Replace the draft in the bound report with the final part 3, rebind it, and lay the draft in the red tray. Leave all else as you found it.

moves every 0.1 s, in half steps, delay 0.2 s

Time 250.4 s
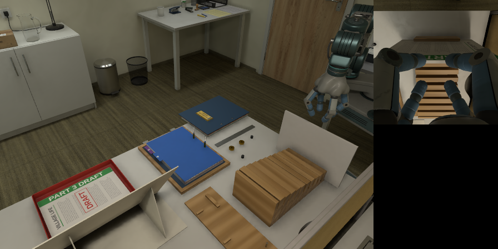C536 R624642459500600500487500401050t500466657i534500657m500534658r466500657e666574517

R501538494t500498501i504500502m500504501r497500502
R499542494r496500502
R499540496
R500536498t500497501m500505502
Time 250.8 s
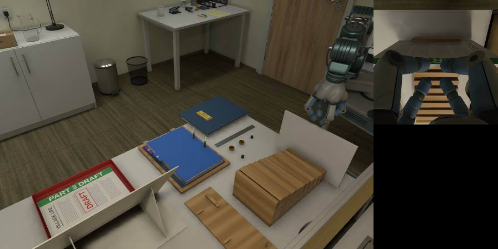C536 R624648458500600500487500401028t500475655i522500654m500522654r478500654e665575516

R502530500
R502528500
R500524500
R500520500
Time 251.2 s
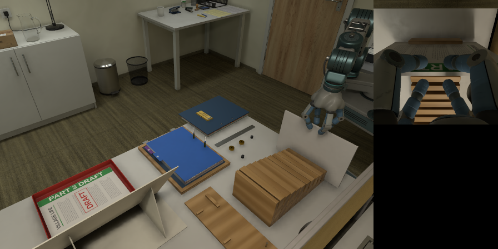C536 R624656457500600500487500401043t500469657i531500657m500531657r469500658e664577515

R500512502
R500508500
R500504500
hold
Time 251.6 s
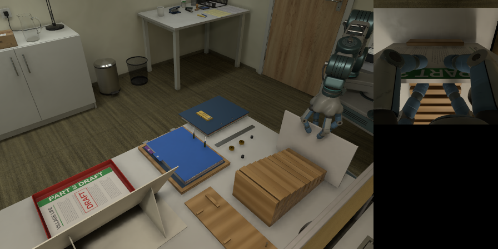C536 R624660457500600500487500401044t500469657i531500657m500531658r469500658e664578515

hold
Rt500506500i494500500m500494500r506500500
Rt500512500i488500500m500488500r512500500
Rt500512500i488500500m500488500r512500500
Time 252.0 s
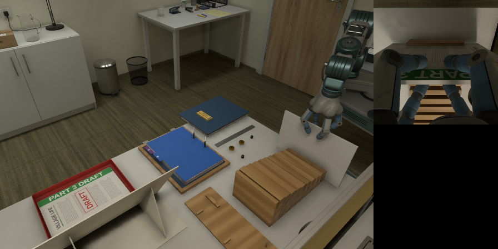C536 R624661457500600500487500401044t500469657i531500657m500531658r469500658e664578514

Rt500512500i488500500m500488500r512500500
Rt500504498i493500497m500493497r507500497
Rt500514493i478500488m500477488r523500488
Rt500524484i464500474m500463473r537500473
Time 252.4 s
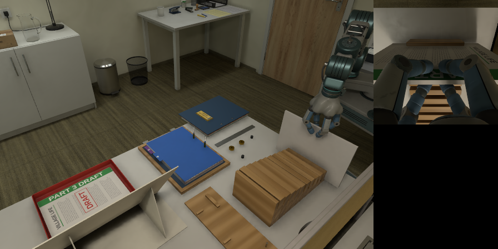C536 R624661457500600500487500401017t500482658i518500658m500518658r482500658e664578514

Rt500530479i458500465m500458465r543500464
Ri458500465m500459465
hold
hold
hold
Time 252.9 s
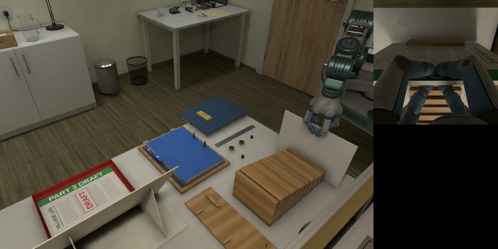C536 R624661457500600500487500401009t500486655i514500655m500514655r486500656e664578514

hold
R500494500
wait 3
R502496502
R502492502
R500484500
